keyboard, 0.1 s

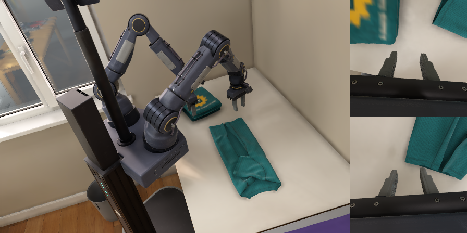R 142 952 1240, 0 100 0, -82 0 -57, 42. L -105 936 1246, 0 100 1, 40 1 -92, 43. Base. Camera 1048, -13 60 79, 98 20 0

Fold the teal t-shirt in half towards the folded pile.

R> d1 f2 s1 q3 L> d5 f2 s3 e1
